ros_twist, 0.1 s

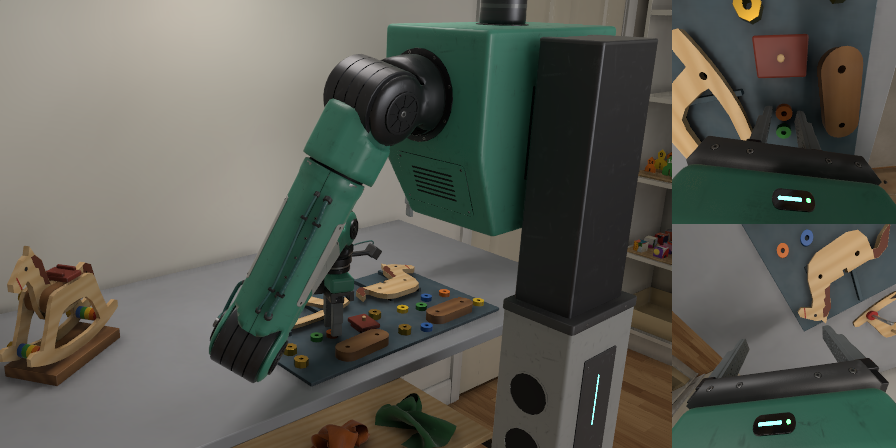R 446 -302 176, 0 1 -100, 36 93 1, 110. L 334 97 32, 0 0 -100, -93 36 0, 34. Base. Camera -684 951 673, 73 -61 -31, -64 -77 2

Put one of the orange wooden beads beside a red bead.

right_twist: {linear: {x: 0.000, y: 0.000, z: 0.000}, angular: {x: 0.00, y: 0.00, z: 0.00}}
right_gripper: {position: 0.110}
left_twist: {linear: {x: 0.009, y: 0.002, z: -0.026}, angular: {x: 0.00, y: 0.00, z: 0.00}}
left_gripper: {position: 0.034}
cmd_vel: {linear: {x: 0.000, y: 0.000}, angular: {z: 0.00}}
